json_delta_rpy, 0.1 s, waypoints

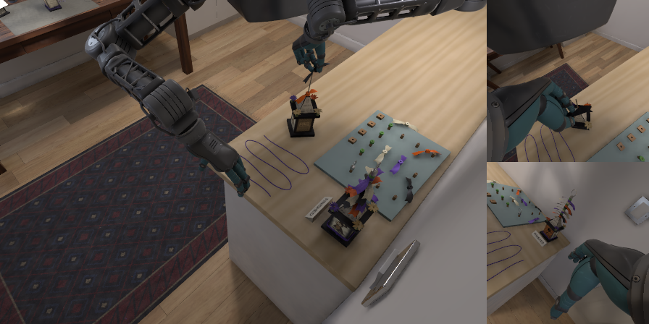R 412 -385 1016, 1 0 -100, 78 63 0, 96, tips 15 -12 123, 21 106 124, 4 106 125, -13 107 122. L 229 -15 1097, 20 33 -92, 96 11 25, 7, tips 14 -35 124, 24 -57 125, 6 -58 125, -10 -41 62. Base. Camera 815 -533 1612, -55 28 -79, 43 90 1

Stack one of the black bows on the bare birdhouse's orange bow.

{"right": {"position": {"x": 0.2, "y": 1.1, "z": 0.6}, "thumb": {"thumb_x": 0.0, "thumb_y": 0.1, "thumb_z": 0.0}, "ring": {"ring_x": 0.0, "ring_y": -0.1, "ring_z": 0.0}}, "left": {"position": {"x": -18.2, "y": 5.1, "z": 13.6}, "rotation": {"roll": -4.3, "pitch": 6.0, "yaw": -16.7}, "grip": 0.00, "thumb": {"thumb_x": 0.6, "thumb_y": -3.5, "thumb_z": -1.2}, "index": {"index_x": 0.1, "index_y": 1.1, "index_z": 0.2}, "middle": {"middle_x": 0.8, "middle_y": 1.3, "middle_z": -0.3}, "ring": {"ring_x": 0.0, "ring_y": 1.0, "ring_z": 1.3}}, "base": {"forward": 0.2, "left": -0.5, "turn_left": 0.0}}
